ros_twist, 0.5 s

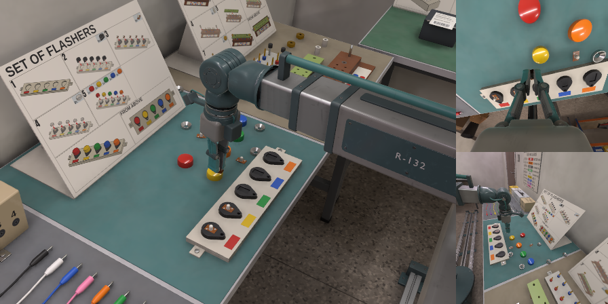R 608 -75 64, 0 0 -100, -24 -97 0, 6. Camera 213 649 771, 35 -69 -63, -86 -50 6

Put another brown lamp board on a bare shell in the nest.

twist: {linear: {x: -0.081, y: -0.004, z: -0.015}, angular: {x: 0.00, y: 0.01, z: -0.14}}
gripper: {position: 0.000}
